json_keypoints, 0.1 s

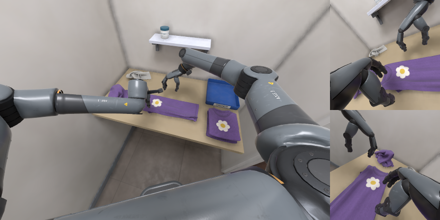R 679 -171 129, -18 10 -98, 46 89 1, 60, tips 17 9 123, 27 85 125, 6 85 124, -16 85 121. L 584 -9 147, 3 -9 -100, -100 -5 -2, 60, tips 17 -9 123, 27 -85 125, 6 -85 125, -16 -85 121. Base. Head -12 52. Camera 124 -16 632, 60 -13 -79, -21 -98 0
{"right": {"points": [701.5, -183.5, 246.4, 661.1, -206.9, 128.8, 697.9, -136.0, 129.2], "thumb": [16.8, 8.6, 123.4], "index": [27.0, 84.7, 124.7], "middle": [5.6, 85.1, 124.4], "ring": [-16.0, 85.1, 121.0]}, "left": {"points": [580.4, 1.7, 266.3, 543.8, -11.4, 146.0, 623.4, -7.3, 147.8], "thumb": [16.8, -8.6, 123.3], "index": [27.0, -84.8, 124.5], "middle": [5.6, -84.9, 124.5], "ring": [-16.0, -85.0, 121.1]}, "base": [0.0, 0.0, 0.000], "head": [-0.208, 0.908]}

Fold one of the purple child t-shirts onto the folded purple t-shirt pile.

{"right": {"points": [701.9, -183.5, 243.1, 661.7, -206.9, 125.5, 698.4, -136.0, 126.0], "thumb": [16.9, 8.3, 123.4], "index": [27.2, 84.9, 124.7], "middle": [5.6, 85.4, 124.4], "ring": [-16.2, 85.3, 121.0]}, "left": {"points": [572.8, -11.1, 261.4, 537.8, -31.7, 141.6, 616.1, -16.5, 142.7], "thumb": [16.9, -8.3, 123.3], "index": [27.2, -85.0, 124.5], "middle": [5.6, -85.1, 124.6], "ring": [-16.2, -85.5, 121.1]}, "head": [-0.211, 0.908]}
